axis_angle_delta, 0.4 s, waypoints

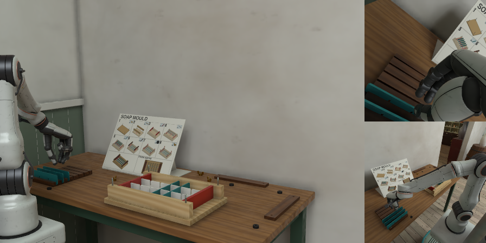R 476 287 96, 1 -2 -100, 100 -7 1, 11, tips 21 50 177, 34 83 178, 9 83 178, -14 58 93, -31 56 84. Base. Camera -674 -1200 558, 81 56 -16, 56 -83 -2

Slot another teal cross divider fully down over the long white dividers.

position: -0.1 2.4 -1.4; rotation: 0.27 0.10 0.96 3.5; gripper: 1.2; thumb: 0.0 0.0 0.0; index: 0.0 0.0 0.0; middle: 0.0 0.0 0.0; ring: 0.0 0.0 0.0; little: 0.0 0.0 0.0
base: 0.0 0.0 0.0
